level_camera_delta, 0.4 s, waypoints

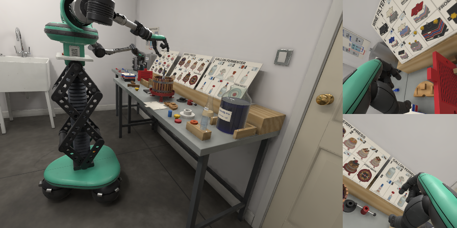R -46 37 1203, 44 86 25, 75 -51 42, 32, tips 15 14 124, 15 79 125, 6 44 74, -10 40 66, -22 39 59. L -310 197 1958, -11 91 40, -53 29 -80, 33, tips 15 -14 124, 15 -79 125, 7 -44 74, -10 -40 66, -21 -39 60. Base. Camera 1184, 4 35 94, 99 -10 0

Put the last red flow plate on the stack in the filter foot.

R500500500500500500499t500499500i500501500m500500500r500500500l500500499 L548514490512530542501t500500500i500500500m500500499r500500500l500500500 B500500500
